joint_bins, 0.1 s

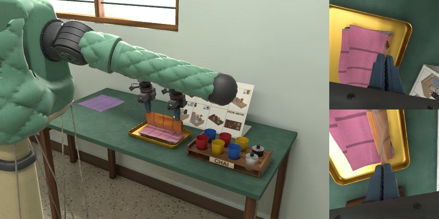R joints 46 71 -70 119 59 -72 -35, 614 -410 899, 14 -1 -99, 99 -8 14, 2. L joints 75 7 -103 97 64 -78 1, 630 -226 899, 15 -1 -99, 99 -8 15, 2. Torso joints 823. Base. Camera -855 -1087 1626, 82 42 -39, 46 -89 1

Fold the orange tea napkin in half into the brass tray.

125 130 127 131 119 134 133 9 128 128 124 132 120 129 135 8 128 128 128 128
